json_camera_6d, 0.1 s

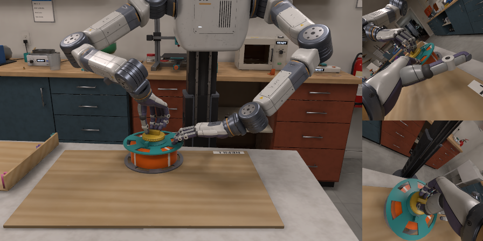R -102 25 1016, -1 95 32, 48 -28 83, 20, tips 15 29 125, 21 65 126, 4 64 125, -13 65 122, -28 67 109. L 47 99 1010, -40 83 39, 88 47 -9, 88, tips 120 -12 55, 21 -113 121, 2 -118 119, -14 -120 116, -34 -118 92. Base. Camera 1280, 1 -94 -33
{"right": {"position": [-0.102, 0.025, 1.016], "rotation": [-0.878, -0.159, 0.452, 0.479, -0.282, 0.831], "gripper": 0.020, "thumb": [0.015, 0.029, 0.125], "index": [0.021, 0.065, 0.126], "middle": [0.004, 0.064, 0.125], "ring": [-0.013, 0.065, 0.122], "little": [-0.028, 0.067, 0.109]}, "left": {"position": [0.047, 0.099, 1.010], "rotation": [0.259, -0.310, 0.915, 0.880, 0.466, -0.092], "gripper": 0.088, "thumb": [0.120, -0.012, 0.055], "index": [0.021, -0.113, 0.121], "middle": [0.002, -0.118, 0.119], "ring": [-0.014, -0.120, 0.116], "little": [-0.034, -0.118, 0.092]}, "base": [0.000, 0.000, 0.000]}

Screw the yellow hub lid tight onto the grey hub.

{"right": {"position": [-0.099, 0.029, 1.021], "rotation": [-0.595, -0.265, 0.759, 0.804, -0.186, 0.565], "gripper": 0.020, "thumb": [0.015, 0.029, 0.125], "index": [0.021, 0.065, 0.126], "middle": [0.004, 0.064, 0.125], "ring": [-0.013, 0.065, 0.121], "little": [-0.028, 0.067, 0.109]}, "left": {"position": [0.050, 0.106, 1.013], "rotation": [0.261, -0.314, 0.913, 0.891, 0.442, -0.103], "gripper": 0.073, "thumb": [0.120, -0.012, 0.055], "index": [0.022, -0.111, 0.122], "middle": [0.003, -0.107, 0.122], "ring": [-0.013, -0.119, 0.116], "little": [-0.034, -0.117, 0.092]}, "base": [0.000, 0.000, 0.000]}
